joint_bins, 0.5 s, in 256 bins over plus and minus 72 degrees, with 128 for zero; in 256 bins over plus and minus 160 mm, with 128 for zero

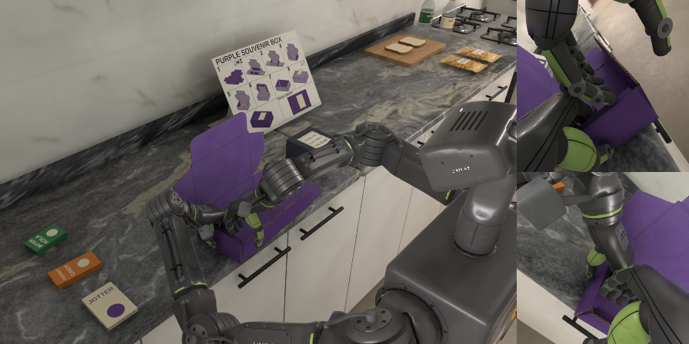R joints 94 6 -83 95 60 -93 82, 475 81 1001, -5 0 -100, 100 7 -5, 60, tips 15 9 124, 20 83 125, 4 85 125, -13 85 121, -28 87 110. L joints 61 21 -35 69 84 -90 -56, 559 96 938, 2 -13 -99, -4 99 -13, 5, tips 15 -39 124, 21 -60 125, 4 -60 124, -13 -60 122, -28 -60 109. Torso joints 386. Base. Camera -127 659 1759, 57 -59 -57, -72 -70 0

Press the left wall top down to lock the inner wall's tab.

127 128 128 128 127 129 128 162 128 128 128 128 130 128 128 128 128 128 128 128 128 128 128 128 128 128 127 128 128 128 0 129 129 129 128 127 129 128 128 128 128 129 127 128 128 128 128 128 128 128
